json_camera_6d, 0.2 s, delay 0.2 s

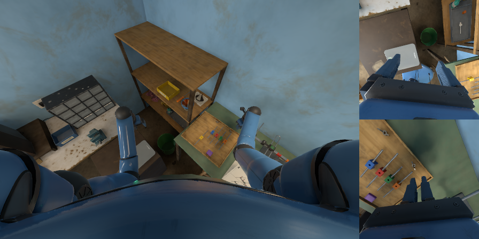R 464 60 939, 2 47 88, 96 -27 12, 15. L -285 50 807, -3 36 93, 94 -32 15, 94. Base. Camera 965, 0 -51 -86
{"right": {"position": [0.464, 0.060, 0.939], "rotation": [-0.294, -0.840, 0.456, 0.955, -0.269, 0.122], "gripper": 0.015}, "left": {"position": [-0.285, 0.050, 0.807], "rotation": [-0.350, -0.878, 0.325, 0.936, -0.317, 0.150], "gripper": 0.094}, "base": [0.000, 0.000, 0.000]}

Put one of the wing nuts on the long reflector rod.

{"right": {"position": [0.444, 0.050, 0.958], "rotation": [-0.432, -0.775, 0.461, 0.902, -0.372, 0.220], "gripper": 0.015}, "left": {"position": [-0.285, 0.050, 0.807], "rotation": [-0.350, -0.878, 0.326, 0.936, -0.317, 0.150], "gripper": 0.094}, "base": [0.000, 0.000, 0.000]}
